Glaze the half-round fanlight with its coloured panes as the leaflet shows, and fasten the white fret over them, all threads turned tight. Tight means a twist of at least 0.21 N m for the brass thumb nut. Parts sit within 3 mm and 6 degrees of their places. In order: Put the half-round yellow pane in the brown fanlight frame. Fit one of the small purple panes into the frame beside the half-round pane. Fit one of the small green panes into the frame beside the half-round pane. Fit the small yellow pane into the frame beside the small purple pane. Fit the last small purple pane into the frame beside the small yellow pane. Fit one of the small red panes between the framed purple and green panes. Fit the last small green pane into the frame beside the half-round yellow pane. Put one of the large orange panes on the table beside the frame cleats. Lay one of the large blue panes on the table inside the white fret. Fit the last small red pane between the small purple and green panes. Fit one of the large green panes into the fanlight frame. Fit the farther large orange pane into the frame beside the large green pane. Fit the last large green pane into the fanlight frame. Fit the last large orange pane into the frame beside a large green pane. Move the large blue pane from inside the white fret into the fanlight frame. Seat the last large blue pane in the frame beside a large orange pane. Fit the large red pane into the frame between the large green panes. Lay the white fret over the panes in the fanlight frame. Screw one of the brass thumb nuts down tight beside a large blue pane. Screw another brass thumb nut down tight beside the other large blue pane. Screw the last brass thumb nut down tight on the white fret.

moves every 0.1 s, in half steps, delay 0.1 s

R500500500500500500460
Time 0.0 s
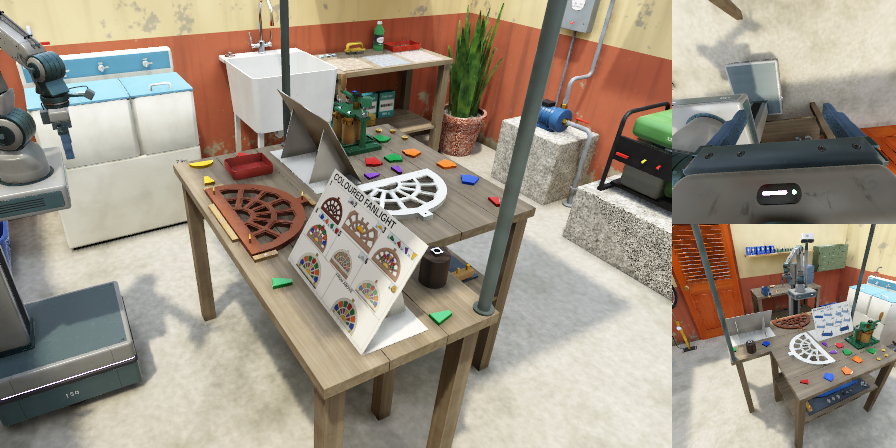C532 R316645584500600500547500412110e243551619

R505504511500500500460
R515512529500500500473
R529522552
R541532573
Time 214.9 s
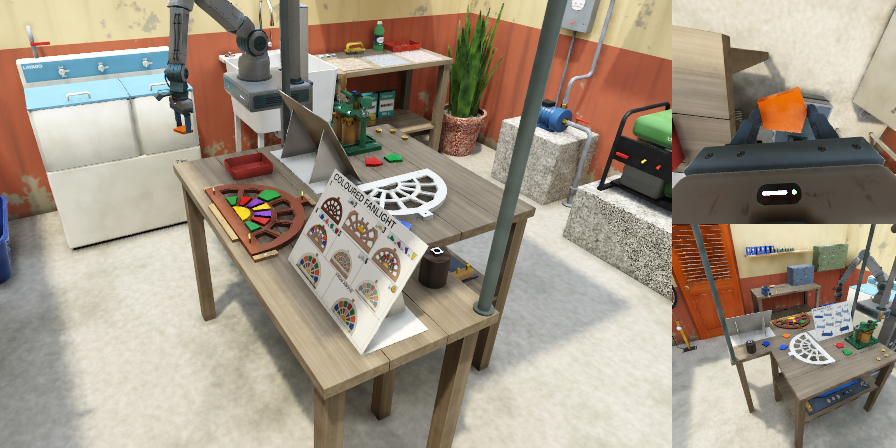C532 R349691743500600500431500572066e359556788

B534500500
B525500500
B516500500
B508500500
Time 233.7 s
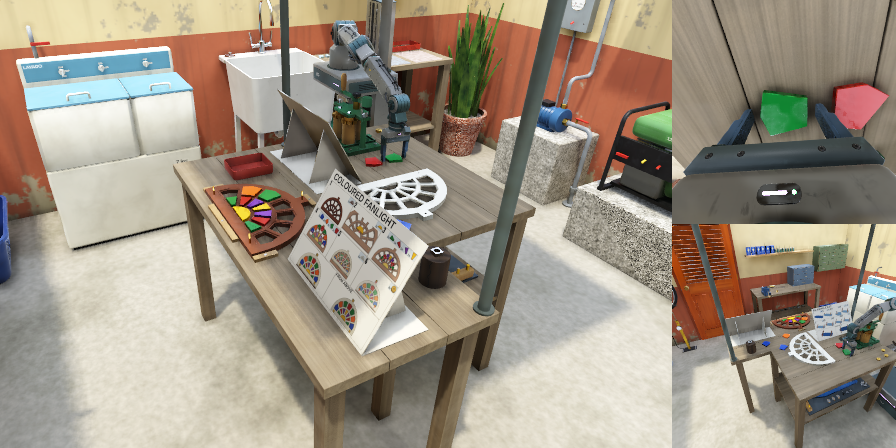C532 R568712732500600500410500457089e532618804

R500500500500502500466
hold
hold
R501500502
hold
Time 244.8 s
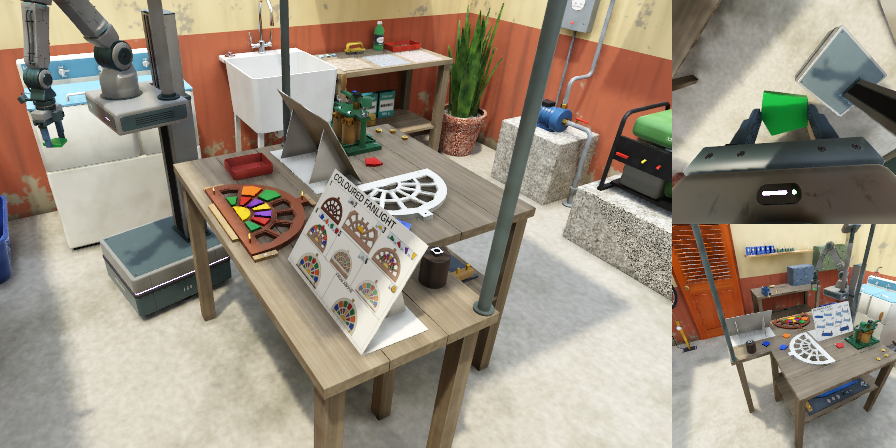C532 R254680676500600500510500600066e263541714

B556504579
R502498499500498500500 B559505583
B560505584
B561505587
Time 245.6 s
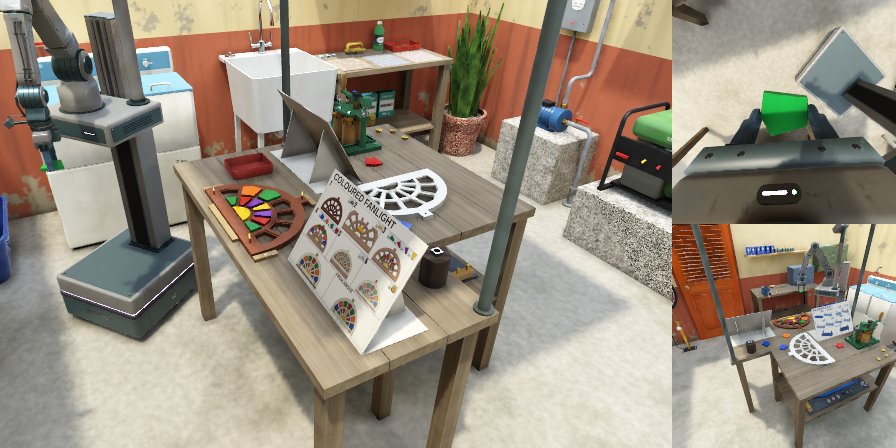C532 R277680626500600500460500592066e267541661

B554504575
B550504570
B546503563
B541503557
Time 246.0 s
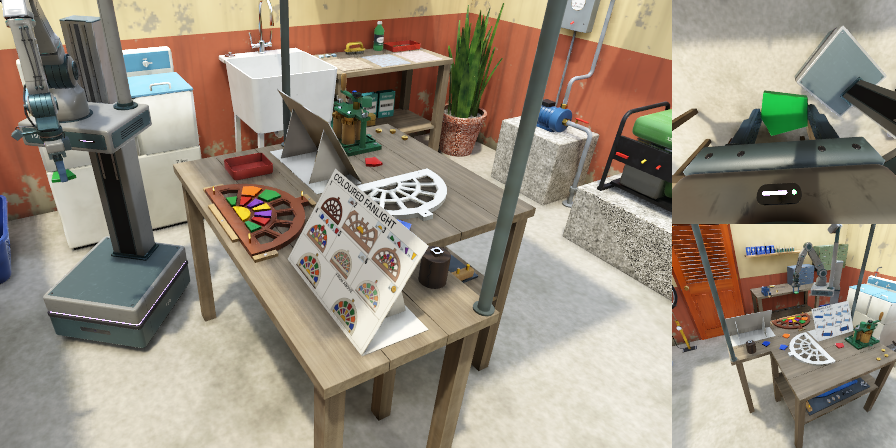C532 R292680611500600500444500583066e274541646

B535502547
B528502540
B522502530
R498500501 B515501521
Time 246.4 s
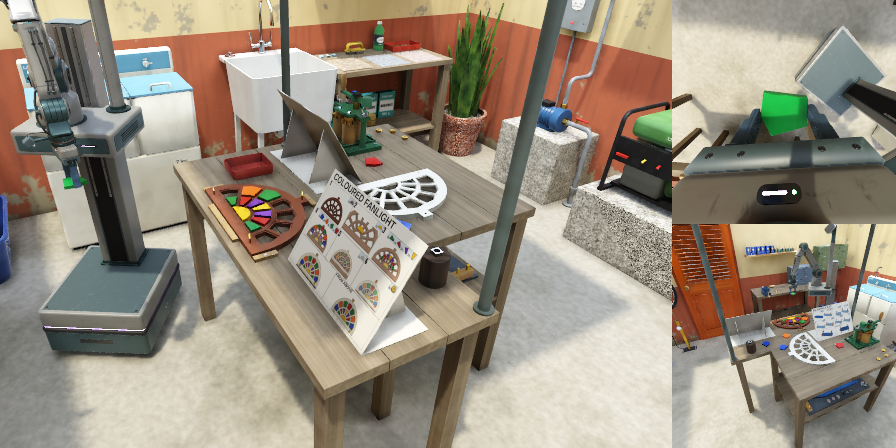C532 R303680603500600500433500574066e282541634

R498500501500502500500 B508501511
R496498501
hold
R500498500
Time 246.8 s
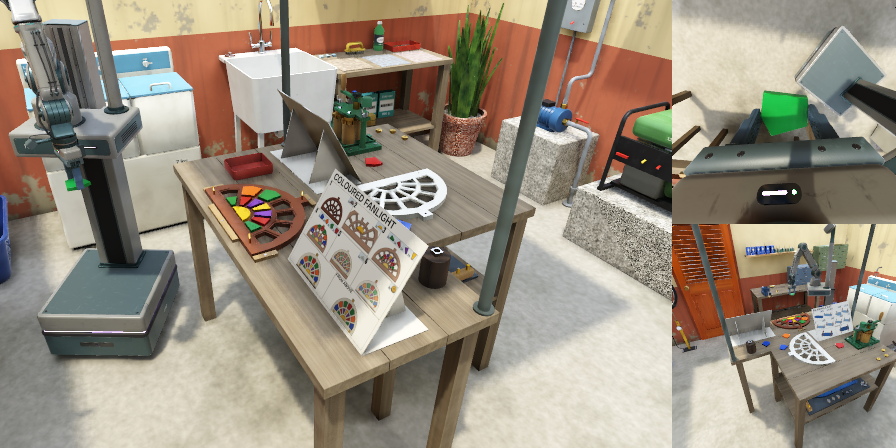C532 R305680601500600500432500573066e284541630

hold
hold
hold
hold
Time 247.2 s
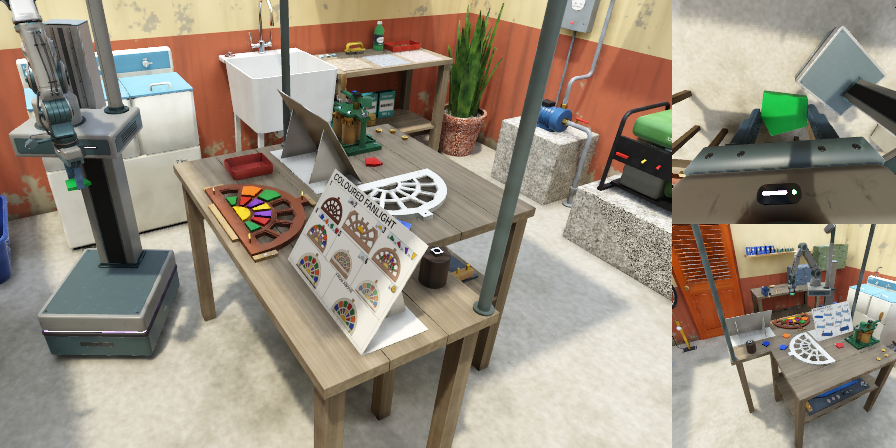C532 R306680601500600500432500573066e284541631

hold
B500500500
B503500502
B509500506
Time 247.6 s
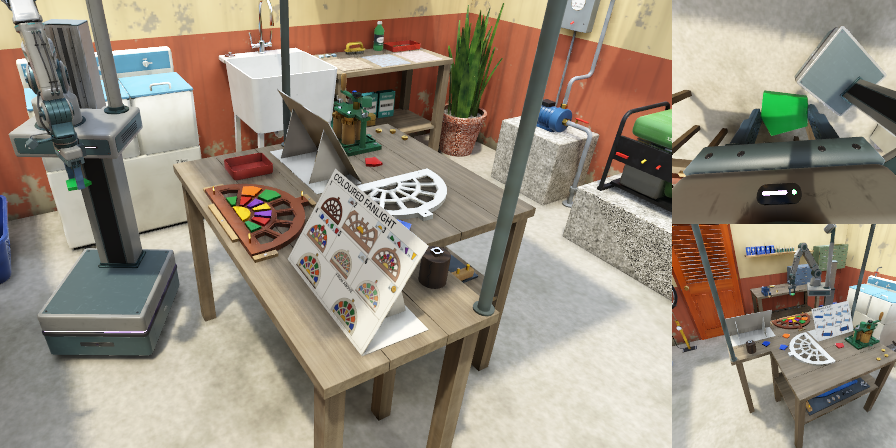C532 R306680601500600500432500573066e285541630

B516500512
B523500515
B529500519
B535500523
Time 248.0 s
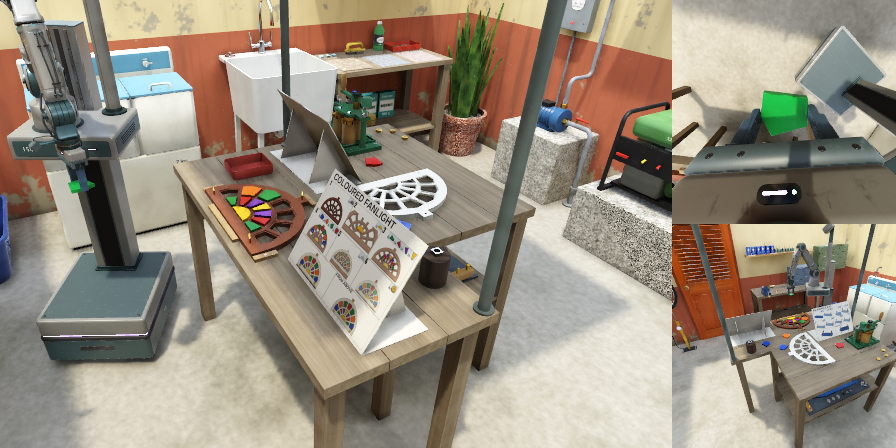C532 R311680595500600500428500569066e288541623

B541501529
R502498499 B547501535
B552501539
B557502543
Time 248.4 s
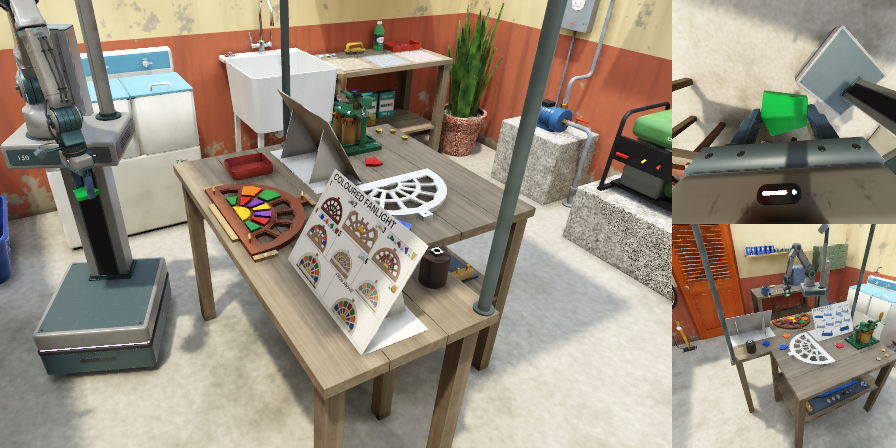C532 R322680582500600500422500562066e296541608

B562502549
R500500500 B566503552
B569503553
B571503557
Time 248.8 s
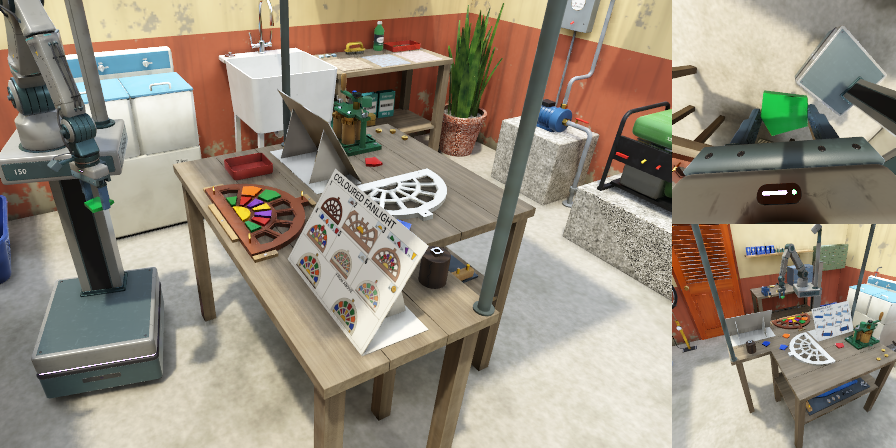C532 R340680565500600500413500550066e311541588

B574504559
B576504561
B578505563
B578505561
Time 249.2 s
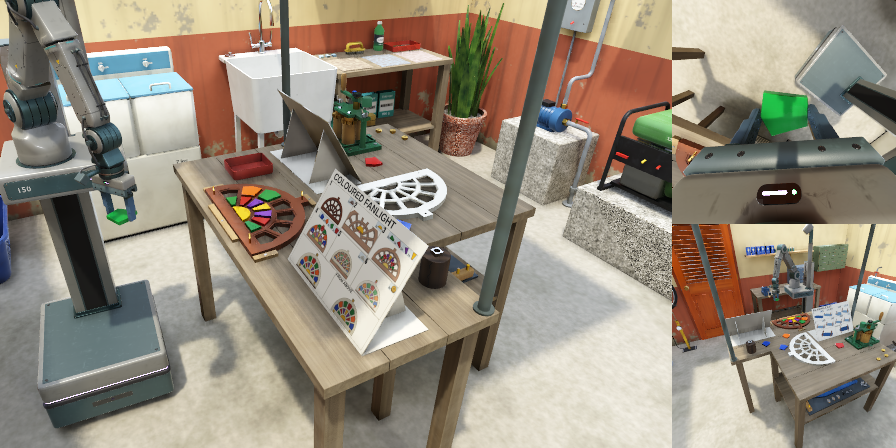C532 R364680550500600500406500535066e331541567

B578505562
B577504559
B577504559
B575504559
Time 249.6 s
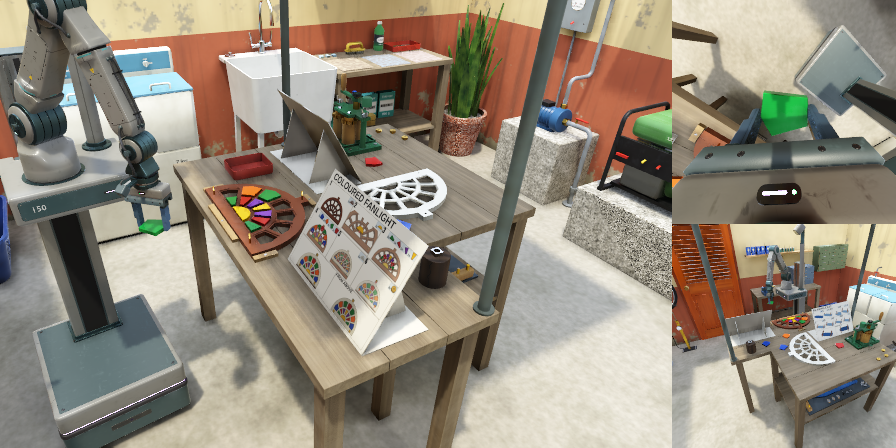C532 R390680538500600500402500518066e355541549

B573504558
B569504555
B566504552
B562504549
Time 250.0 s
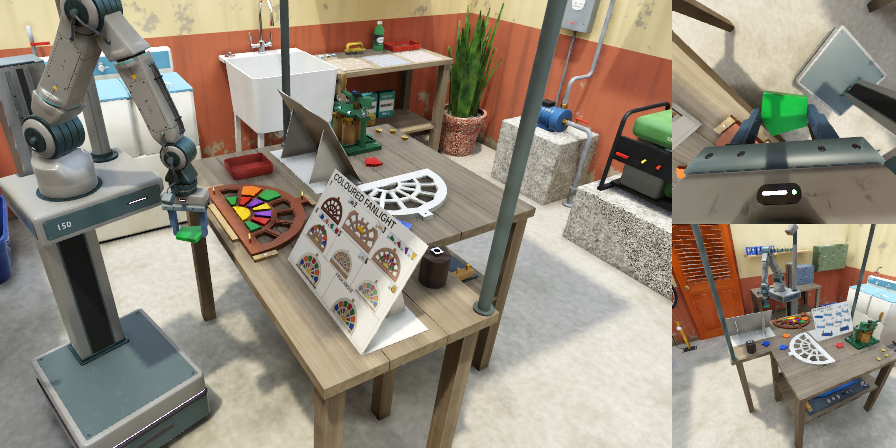C532 R413680533500600500400500504066e374541540

B558503544
B553503539
B548502535
B543502531
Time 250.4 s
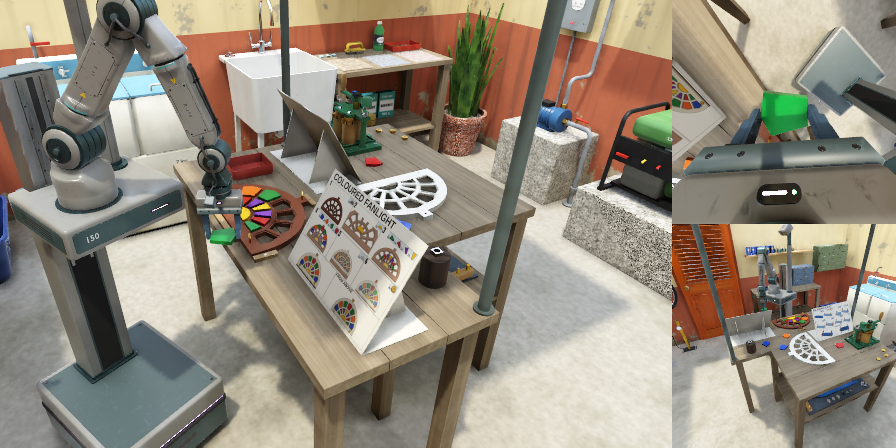C532 R437680531500600500401500489066e400541532

B537501526
B531501521
B524501515
R498500499 B517501511
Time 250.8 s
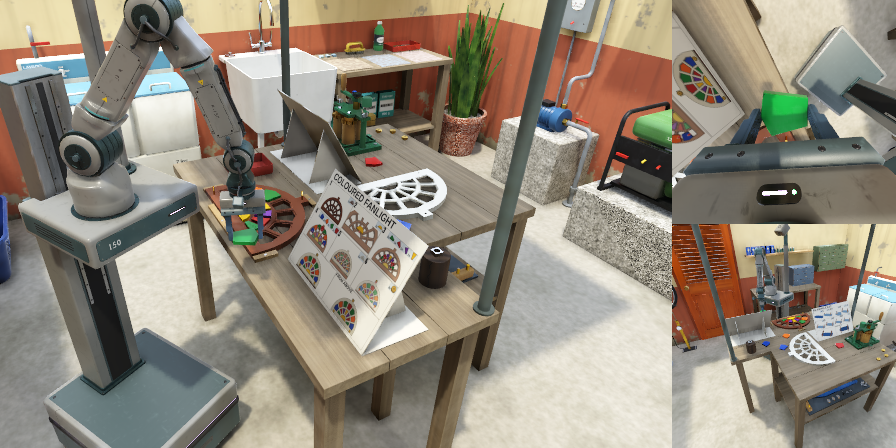C532 R449680531500600500402500482066e412541529

B510501506
hold
hold
hold
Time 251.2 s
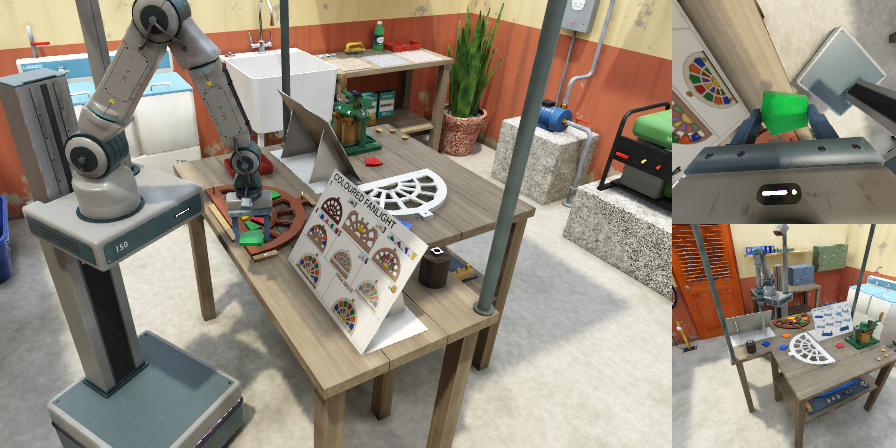C532 R451680530500600500402500481066e415541528

hold
hold
R505502522 B500500500
R509506550500502500500
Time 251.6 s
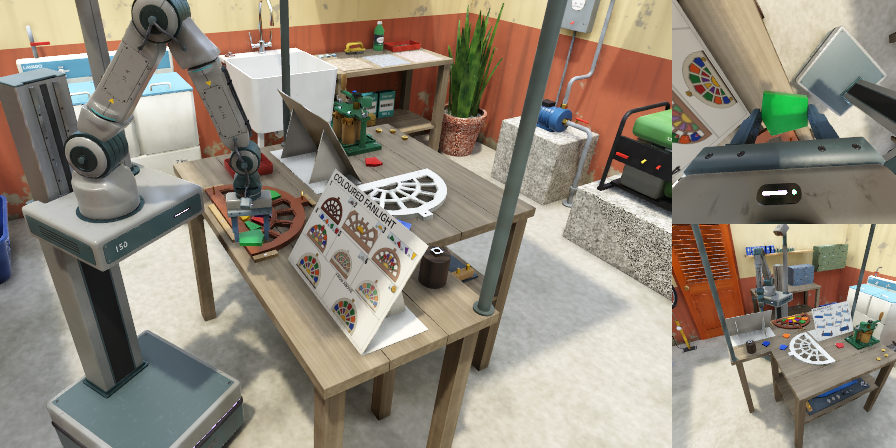C532 R451680531500600500402500481066e415541529

R517512583
R522516604500504500500
R523520623500504500500
R525520630502506499500
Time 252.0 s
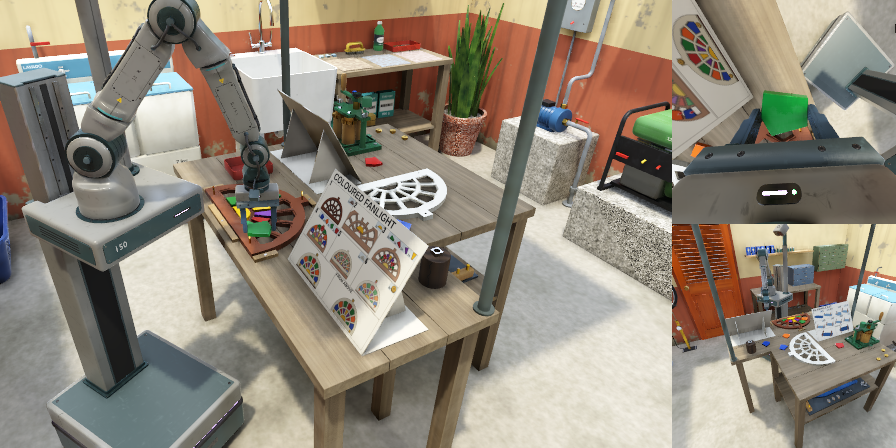C532 R455684551500600500401500484066e419545542

R527520634502506499500
R527520634502506499500
R525520635500506500500
R524522633500506500500
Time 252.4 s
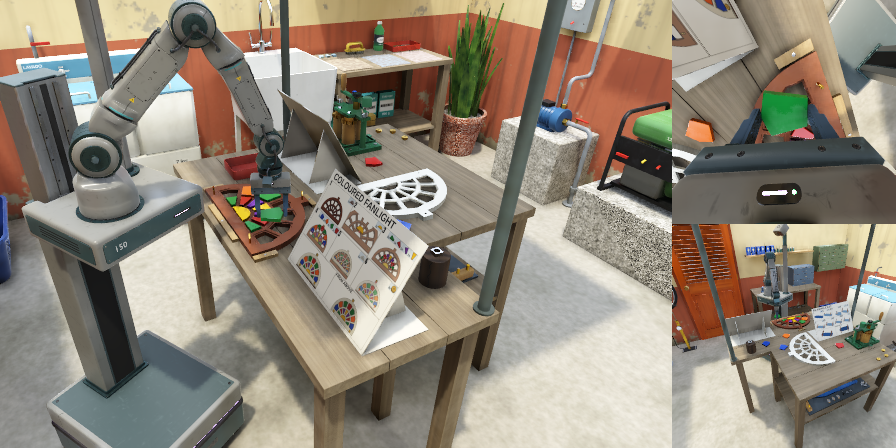C532 R461688578500600500401500488066e423552560

R524524626502506499500
R523528614501506498500e512548565
R519534595e515550556
R514540573500502500500e515550548
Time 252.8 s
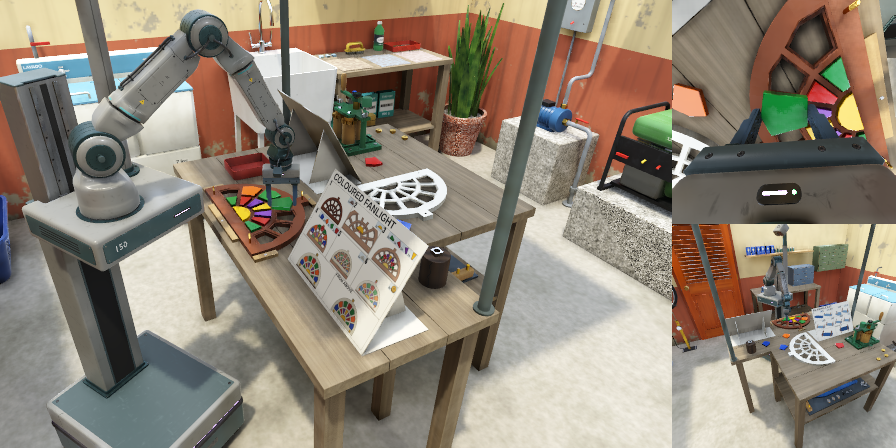C532 R465694601500600500400500492066e425561574

R510544547
R506542525
R502524508
R501508502
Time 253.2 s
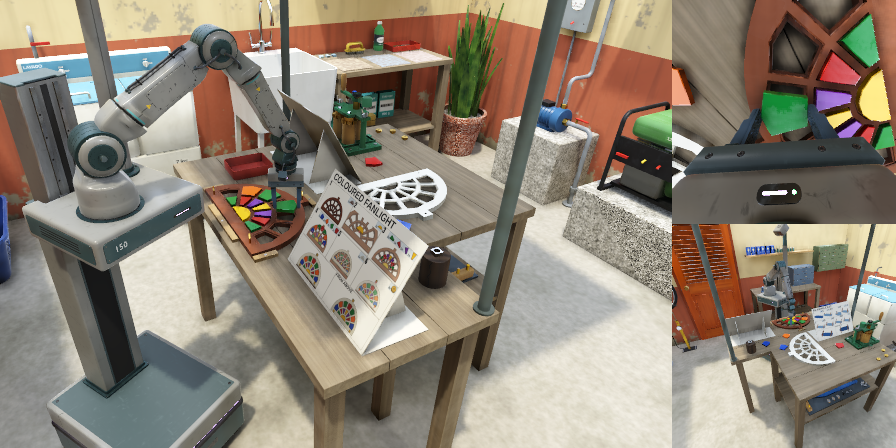C532 R467702608499600500400499493066e427568580

R500498500
hold
hold
R499500496
R496504493500502500500
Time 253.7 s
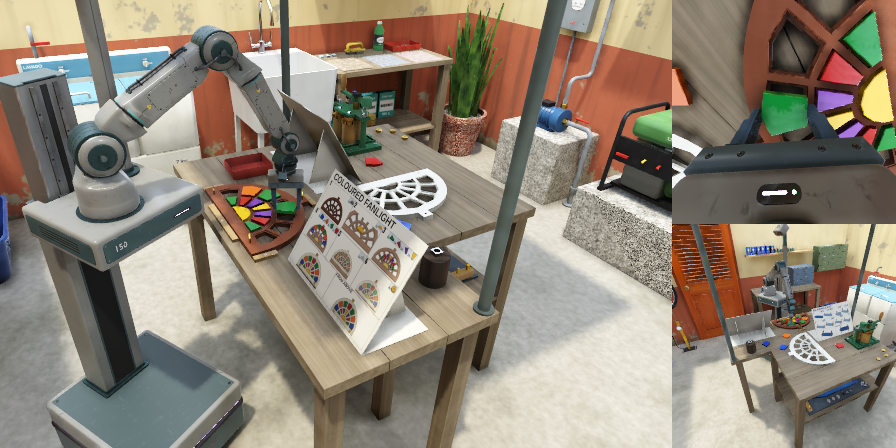C532 R467702608500600500400500493066e428569580

R495506491
R496510493
R496510495
R499512498
